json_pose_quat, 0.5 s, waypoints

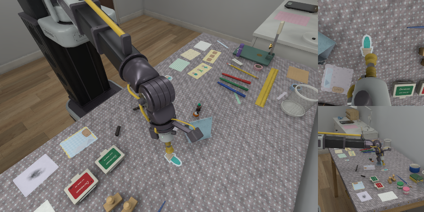R 827 -207 57, 31 -8 -95, 25 -95 17, 40. Camera 933 -381 490, -42 50 -76, 77 64 0
{"arm": {"position": [0.827, -0.207, 0.057], "rotation": [0.063, 0.977, 0.140, 0.150], "gripper": 0.040}}

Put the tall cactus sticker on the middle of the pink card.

{"arm": {"position": [0.842, -0.199, 0.048], "rotation": [0.054, 0.978, 0.158, 0.129]}}
